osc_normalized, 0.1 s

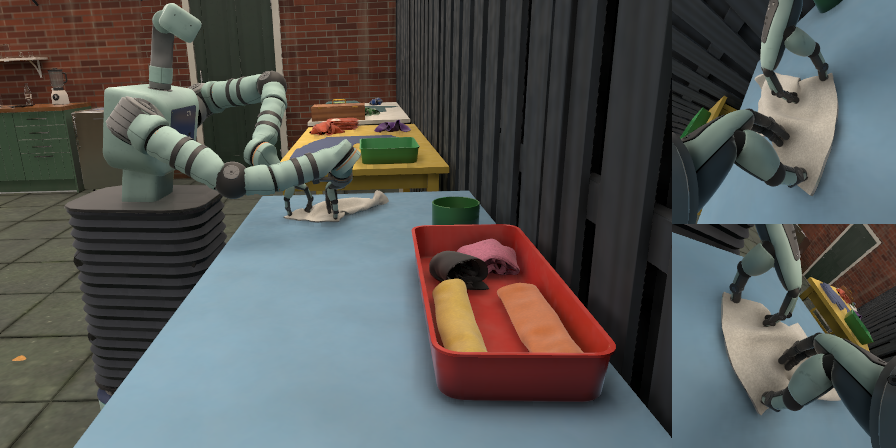R 573 -87 19, -1 2 -100, -32 95 2, 43, tips 13 11 104, 18 67 105, 3 68 106. L 469 -61 19, 1 2 -100, -81 -59 -2, 44, tips 13 -11 105, 18 -67 105, 3 -67 105. Base. Camera 771 -1546 425, -12 95 -29, 99 12 -4

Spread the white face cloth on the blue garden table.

[-0.002, 0.005, -0.008, 0.000, 0.000, 0.000, -0.08, 0.000, 0.000, 0.000, 0.000, 0.000, 0.000, 0.000, 0.000, 0.000, 0.001, 0.000, -0.010, 0.000, 0.000, 0.000, -0.08, 0.000, 0.000, 0.000, 0.000, 0.000, 0.000, 0.000, 0.000, 0.000, 0.000, 0.000, 0.000]
